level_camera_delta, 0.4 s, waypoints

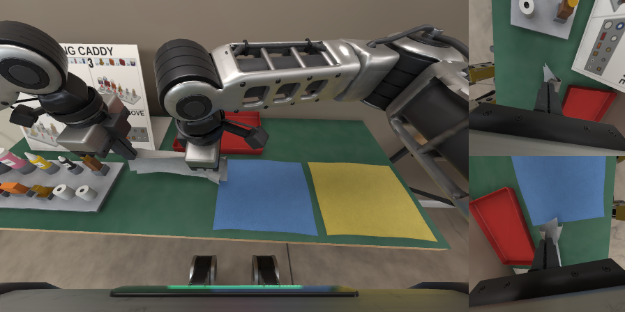R -47 285 221, 1 96 28, -5 28 -96, 2. L -241 286 231, 1 99 12, 6 -12 99, 1. Base. Head 0 52. Camera 410, 0 79 62, 100 0 0

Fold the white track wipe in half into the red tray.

R544470548508500499498 L544471548517500499499 B500500500
